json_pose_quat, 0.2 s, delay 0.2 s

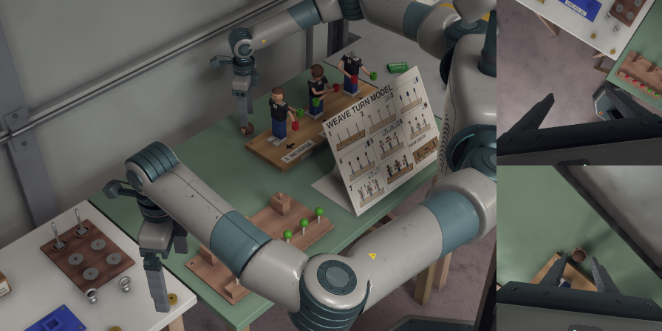R 660 -474 75, 0 0 -100, -5 -100 0, 57. L 628 427 380, 0 0 -100, 0 -100 0, 128. Base. Camera 304 1227 1357, 16 -74 -65, -98 -17 -5
{"right": {"position": [0.660, -0.474, 0.075], "rotation": [0.001, 1.000, -0.024, 0.002], "gripper": 0.057}, "left": {"position": [0.628, 0.427, 0.380], "rotation": [0.000, 1.000, 0.000, -0.001], "gripper": 0.128}, "base": [0.000, 0.000, 0.000]}

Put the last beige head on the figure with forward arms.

{"right": {"position": [0.658, -0.474, 0.041]}}
